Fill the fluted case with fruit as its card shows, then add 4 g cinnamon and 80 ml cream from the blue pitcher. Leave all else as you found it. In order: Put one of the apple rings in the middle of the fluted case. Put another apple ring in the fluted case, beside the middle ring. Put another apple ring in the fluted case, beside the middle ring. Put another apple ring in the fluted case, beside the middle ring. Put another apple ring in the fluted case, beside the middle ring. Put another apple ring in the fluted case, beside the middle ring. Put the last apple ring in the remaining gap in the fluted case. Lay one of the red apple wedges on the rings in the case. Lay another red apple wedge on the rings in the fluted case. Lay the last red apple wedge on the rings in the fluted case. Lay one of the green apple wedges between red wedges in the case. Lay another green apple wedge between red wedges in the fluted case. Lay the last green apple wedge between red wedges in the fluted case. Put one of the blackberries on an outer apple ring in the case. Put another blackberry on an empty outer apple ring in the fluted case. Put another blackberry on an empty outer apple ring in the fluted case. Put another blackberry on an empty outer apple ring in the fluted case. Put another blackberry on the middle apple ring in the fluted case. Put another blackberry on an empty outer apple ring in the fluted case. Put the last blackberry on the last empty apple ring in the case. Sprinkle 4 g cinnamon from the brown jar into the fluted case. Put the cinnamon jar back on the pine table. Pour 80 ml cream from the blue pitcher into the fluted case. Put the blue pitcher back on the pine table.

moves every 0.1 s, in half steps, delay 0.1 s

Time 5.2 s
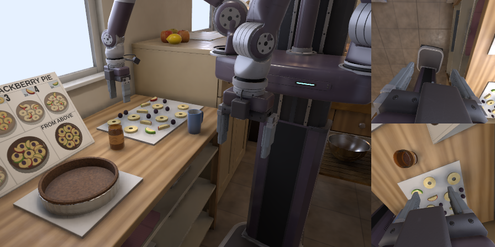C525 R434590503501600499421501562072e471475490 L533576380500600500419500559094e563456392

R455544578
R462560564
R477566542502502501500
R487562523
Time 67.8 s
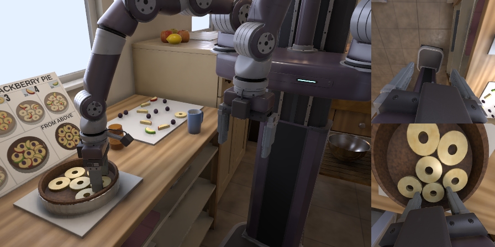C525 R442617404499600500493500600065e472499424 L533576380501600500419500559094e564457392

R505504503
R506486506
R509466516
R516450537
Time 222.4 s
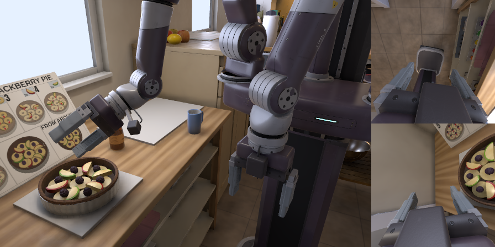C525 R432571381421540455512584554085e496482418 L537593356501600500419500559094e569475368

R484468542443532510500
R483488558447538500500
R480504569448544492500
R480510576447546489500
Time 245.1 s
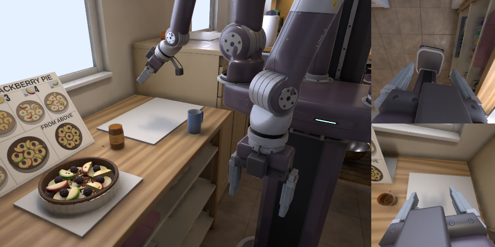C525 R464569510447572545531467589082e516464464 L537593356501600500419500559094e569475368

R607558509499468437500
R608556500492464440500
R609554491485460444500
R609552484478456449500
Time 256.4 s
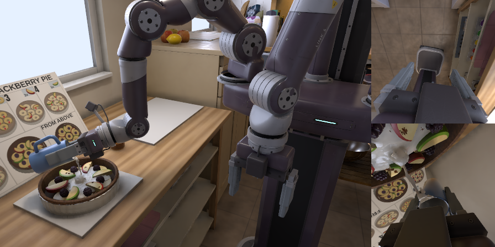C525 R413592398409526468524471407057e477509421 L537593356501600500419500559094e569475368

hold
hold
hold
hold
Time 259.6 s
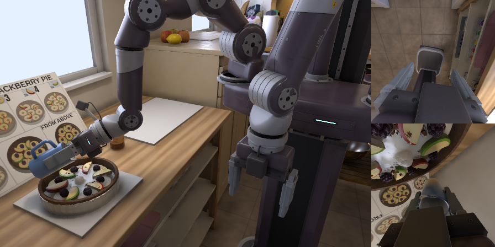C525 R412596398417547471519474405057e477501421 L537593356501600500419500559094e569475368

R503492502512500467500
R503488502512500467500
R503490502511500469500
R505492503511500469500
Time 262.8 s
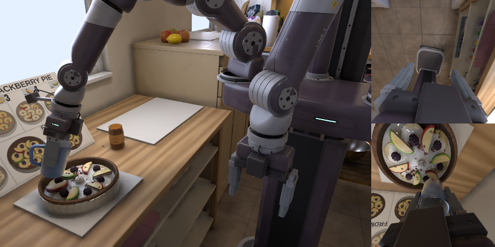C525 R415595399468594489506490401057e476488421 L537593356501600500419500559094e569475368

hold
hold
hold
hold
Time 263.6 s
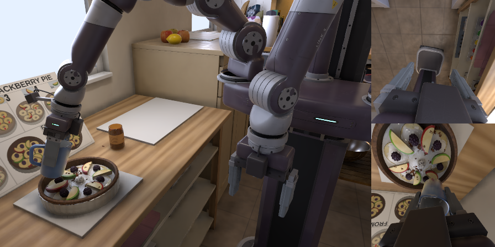C525 R415595399468594489506490401057e476488421 L537593356501600500419500559094e569475368

hold
hold
hold
hold
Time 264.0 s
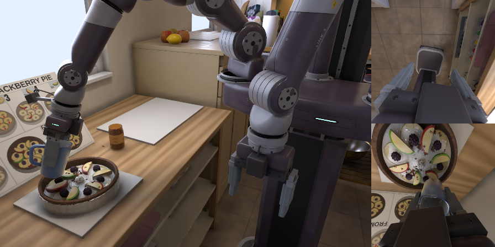C525 R415595399468594489506490401057e476488421 L537593356501600500419500559094e569475368

hold
hold
hold
hold
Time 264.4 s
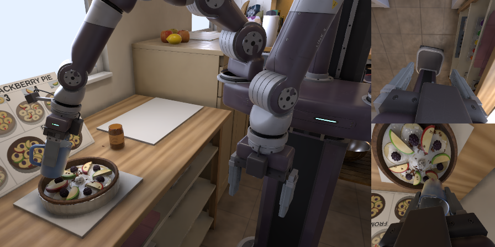C525 R415595399468594489506490401057e476488421 L537593356501600500419500559094e569475368

hold
hold
hold
hold
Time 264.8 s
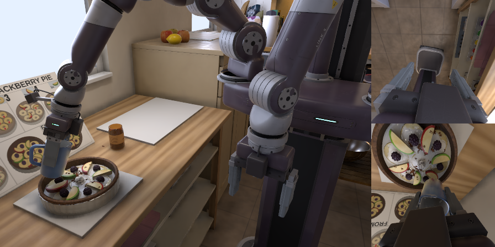C525 R415595399468594489506490401057e476488421 L537593356501600500419500559094e569475368

hold
hold
hold
hold
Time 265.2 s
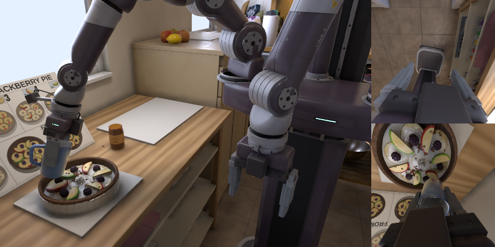C525 R415595399468594489506490401057e476488421 L537593356501600500419500559094e569475368

hold
hold
hold
hold
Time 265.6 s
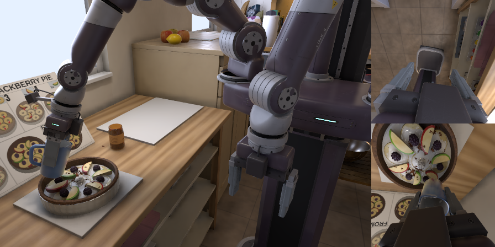C525 R415595399468594489506490401057e476488421 L537593356501600500419500559094e569475368

hold
hold
hold
hold
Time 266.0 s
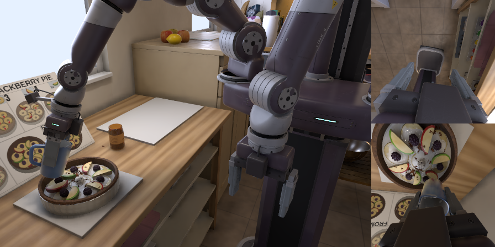C525 R415595399468594489506490401057e476488421 L537593356501600500419500559094e569475368

hold
hold
hold
hold
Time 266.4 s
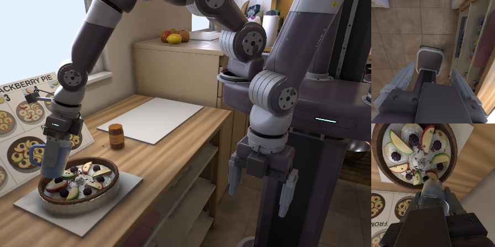C525 R415595399468594489506490401057e476488421 L537593356501600500419500559094e569475368

hold
hold
hold
hold
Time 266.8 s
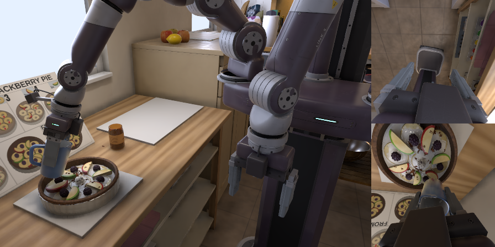C525 R415595399468594489506490401057e476488421 L537593356501600500419500559094e569475368

hold
hold
hold
hold
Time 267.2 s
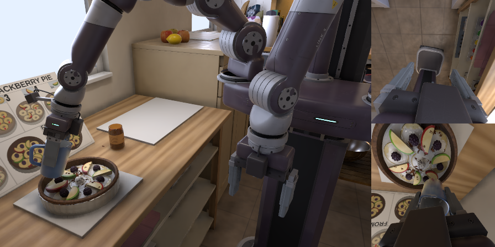C525 R415595399468594489506490401057e476488421 L537593356501600500419500559094e569475368

R509496508502508494500
R518496517503516488500
R525496527504526486500
R533496534504532486500
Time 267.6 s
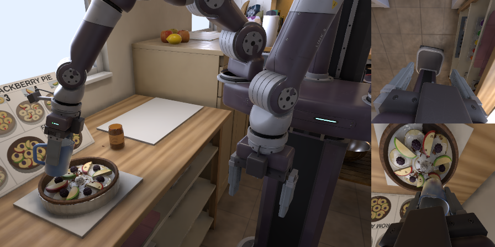C525 R418595402474596494494492401057e477487421 L537593356501600500419500559094e569475368

R543496543503538485500
R551498553501542484500
R561498563499544483500
R569498570498544484500
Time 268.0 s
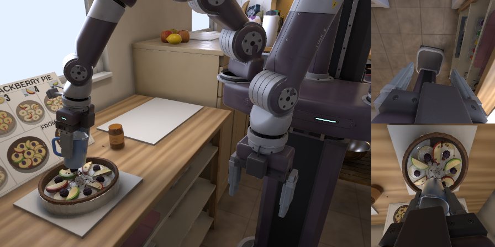C525 R428595413484599500464495407057e478483425 L537593356501600500419500559094e569475368

R570498571498544484500
R571498570497544483500
R571498570496546485500
R571498570496544485500
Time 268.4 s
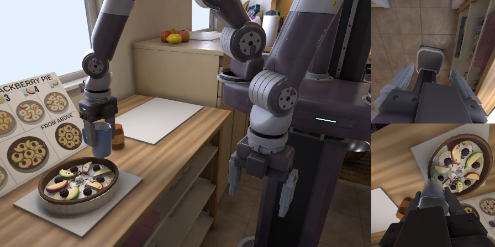C525 R442595428495600501435498424057e481478433 L537593356501600500419500559094e569475368

R569498570497544491500
R566498573498544496500
R561496577500544500500
R555496580501544498500
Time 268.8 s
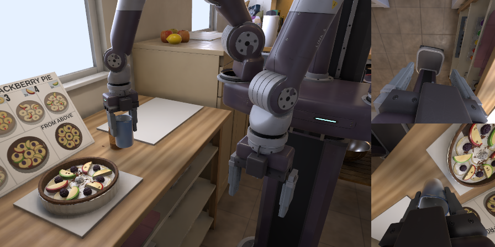C525 R454595441499600499417499445057e484475441 L537593356501600500419500559094e569475368

R543498587501544498500
R533498592501546498500
R529498594501546498500
R530498592503544499500
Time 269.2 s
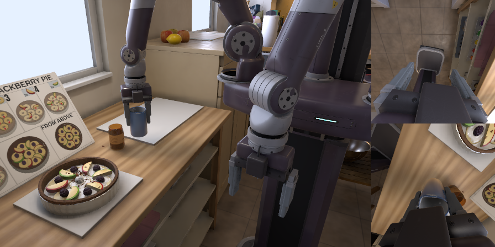C525 R462595461500600499402500479057e488473456 L537593356501600500419500559094e569475368

R535498591502544501500
R539496589502544501500
R543496587501544498500
R548498583501544498500
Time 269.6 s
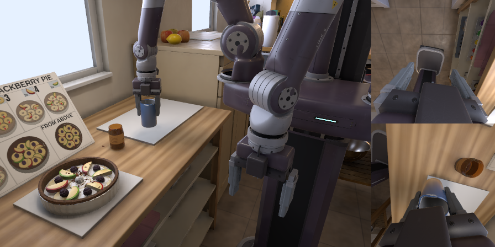C525 R469595478499600499400499508057e492473465 L537593356501600500419500559094e569475368

R555498580503544499500
R560498576503544499500
R564498574501544498500
R568498567501544498500
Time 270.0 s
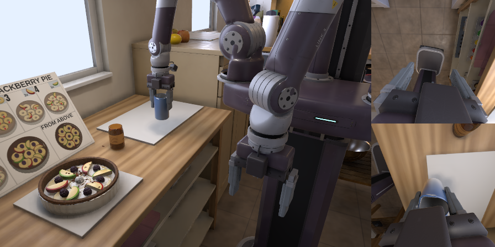C525 R480595495500600500408500540057e499473477 L537593356501600500419500559094e569475368

R577498554501544498500
R586498536500544500500
R591500511502544501500
R590508491501544498500
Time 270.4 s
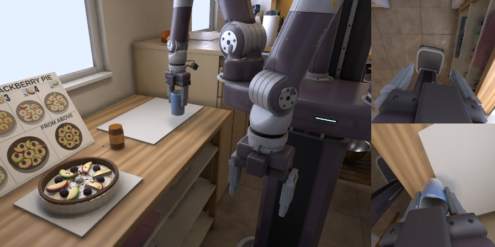C525 R498596505499600500429499570057e512472486 L537593356501600500419500559094e569475368

R574536482501542498500
R553562485501536498500
R530572491500528500500
R512566496500520500500
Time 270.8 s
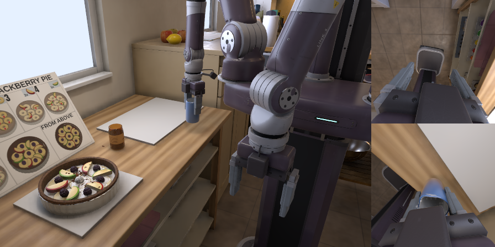C525 R510605502500600500448500585057e515477491 L537593356500600500419500559094e569475368

R507546497500510500500
R505528496500504500500
R502514497
R501510498500500500525
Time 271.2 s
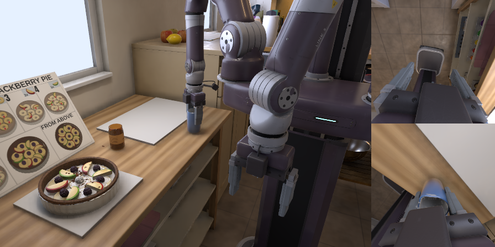C525 R510615502500600500454500589057e513487497 L537593356500600500419500559094e569475368

hold
R501500498
hold
hold
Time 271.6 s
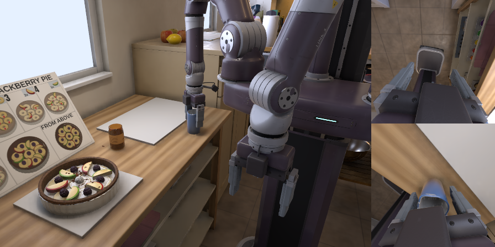C525 R510615502500600500454500589082e513488498 L537593356501600500419500559094e569475368

hold
hold
hold
R501482498
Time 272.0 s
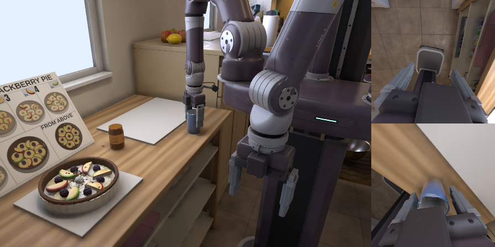C525 R510615502500600500454500589082e513488498 L537593356501600500419500559094e569475368

R501464498
R501446498
R503430499
R503420499
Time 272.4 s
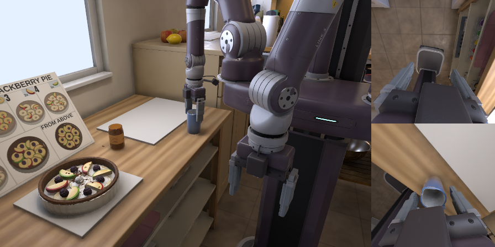C525 R510605502500600500454500589082e515478492 L537593356501600500419500559094e569475368

R504416498
R502426497
R501442498
R500462500e507468486 Le502500501
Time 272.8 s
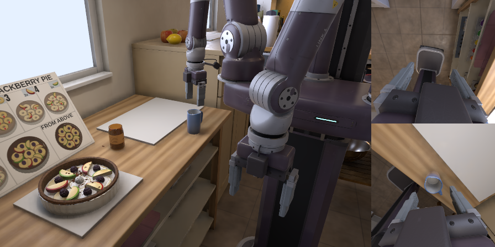C525 R510590501500600500454500589082e520465483 L537593356501600500419500559094e569475368

R500476500
hold
R503496499
hold
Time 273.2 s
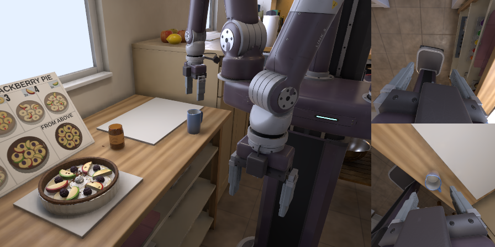C525 R510587502500600500454500589082e521463482 L537593356501600500419500559094e569475368

hold
hold
hold
hold
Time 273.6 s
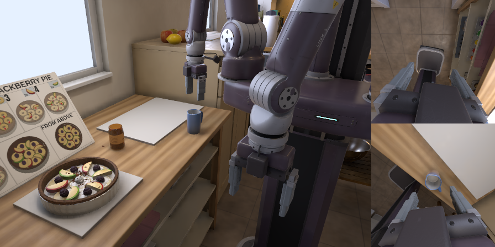C525 R510587502500600500454500589082e521463482 L537593356501600500419500559094e569475368

hold
hold
hold
hold
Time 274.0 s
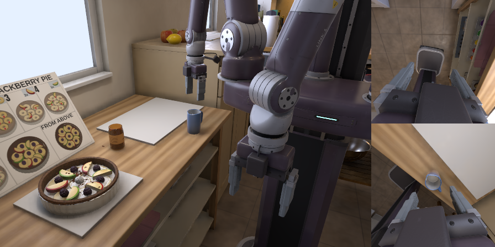C525 R510587502500600500454500589082e521463482 L537593356501600500419500559094e569475368

hold
hold
hold
hold
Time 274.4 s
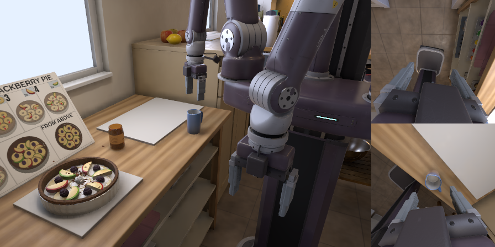C525 R510587502500600500454500589082e521463482 L537593356501600500419500559094e569475368

hold
hold
hold
hold
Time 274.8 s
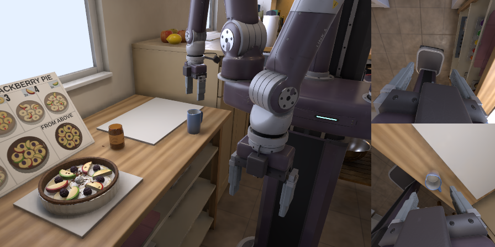C525 R510587502500600500454500589082e521463482 L537593356501600500419500559094e569475368

hold
hold
hold
hold
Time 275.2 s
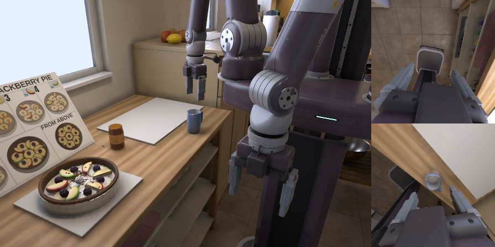C525 R510587502500600500454500589082e521463482 L537593356501600500419500559094e569475368

hold
hold
hold
hold
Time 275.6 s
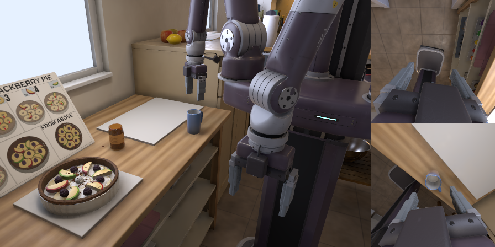C525 R510587502500600500454500589082e521463482 L537593356501600500419500559094e569475368

hold
hold
hold
hold
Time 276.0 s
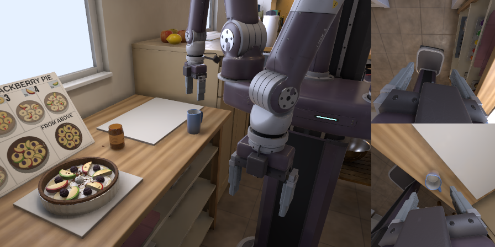C525 R510587502500600500454500589082e521463482 L537593356501600500419500559094e569475368

hold
hold
hold
hold
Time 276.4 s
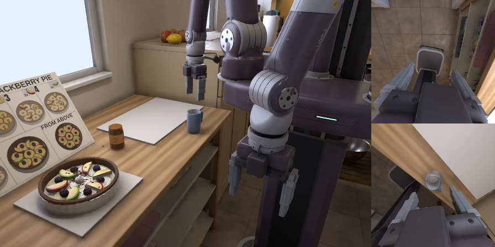C525 R510587502500600500454500589082e521463482 L537593356501600500419500559094e569475368

done
